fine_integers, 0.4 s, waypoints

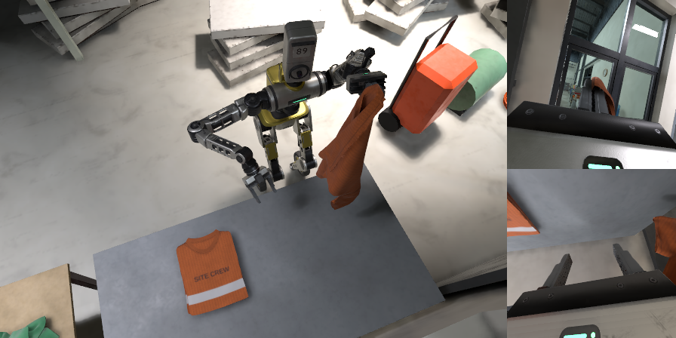R 494 -324 1070, 74 20 -64, -26 97 0, 77. L 547 9 1667, 86 -17 49, -20 -98 1, 3. Base. Camera 1018 -526 2430, -44 13 -89, 35 94 -4
49407,-32381,107002,-2912,22514,1411,7661,54655,891,166687,14984,-1444,25526,255,0,0,0

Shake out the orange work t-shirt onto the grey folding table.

49338,-32538,106760,-2912,22514,1411,7662,54573,756,166997,14788,-1420,25647,0,1,1,0
